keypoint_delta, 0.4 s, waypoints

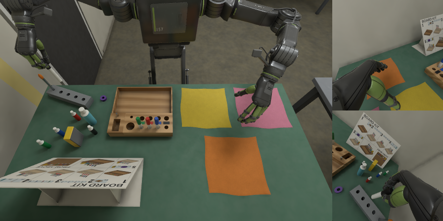R -527 486 533, 0 100 -2, -3 -2 -100, 10, tips 15 34 124, 24 57 125, 7 61 125, -10 43 56, -22 42 51. L 276 556 347, -46 89 3, 8 0 100, 96, tips 15 12 123, 21 -106 124, 4 -106 125, -13 -107 122, -28 -104 102. Base. Camera 760, -2 86 51, 100 2 0

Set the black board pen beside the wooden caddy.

R581497467501499491501500511t501514495i499494498m499491496r500500500l501499500 L500500500501501499501501499 B500500500
